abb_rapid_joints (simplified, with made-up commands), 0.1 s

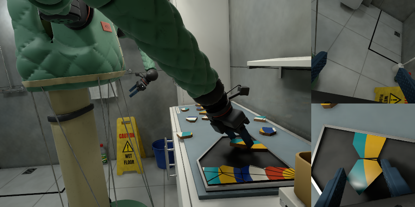R joints 88 64 -129 119 -148 30 -124, 650 -309 54, 47 30 -83, 54 -84 0, 56. L joints 7 97 -72 141 91 -77 63, 64 433 122, -82 -14 -55, -29 94 20, 110. Torso joints 859. Camera 516 -877 305, -20 96 -20, 98 18 -11
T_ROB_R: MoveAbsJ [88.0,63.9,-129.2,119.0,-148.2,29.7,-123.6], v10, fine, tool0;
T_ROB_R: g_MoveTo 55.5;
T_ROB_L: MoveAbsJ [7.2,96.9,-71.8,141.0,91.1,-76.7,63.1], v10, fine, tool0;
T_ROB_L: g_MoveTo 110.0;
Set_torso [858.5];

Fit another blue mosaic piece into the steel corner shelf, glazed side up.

T_ROB_R: MoveAbsJ [87.9,63.8,-129.2,118.8,-148.3,29.6,-123.5], v10, fine, tool0;
T_ROB_R: g_MoveTo 46.6;
T_ROB_L: MoveAbsJ [7.2,96.9,-71.8,141.0,91.2,-76.8,63.1], v10, fine, tool0;
